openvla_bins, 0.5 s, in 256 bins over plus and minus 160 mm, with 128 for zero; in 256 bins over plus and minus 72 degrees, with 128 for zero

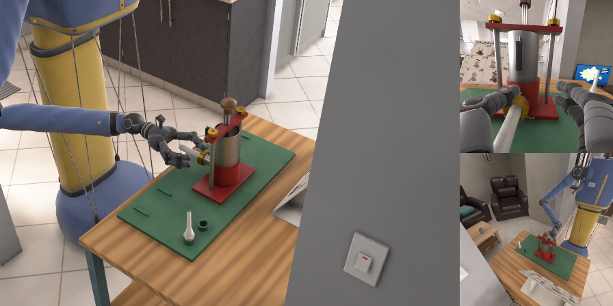R -120 -1 1668, 82 39 -41, -56 50 -65, 66, tips 0 -43 176, 15 45 178, -15 45 177. Base. Camera 2030, 5 -78 -63

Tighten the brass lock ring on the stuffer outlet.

141 136 160 128 128 128 118 128 127 128 128 128 128 128 128 128 128 128 128
